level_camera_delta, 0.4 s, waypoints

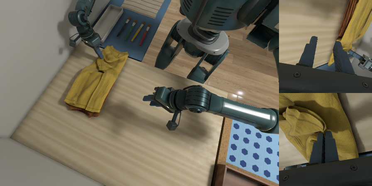R -203 638 478, 27 93 -24, -69 36 63, 2. L 48 537 185, -59 77 24, -72 -64 28, 31. Base. Camera 684, 1 93 38, 100 -1 0

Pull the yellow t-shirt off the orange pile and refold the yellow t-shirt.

R499505502499500499498 L500500500 B500500500
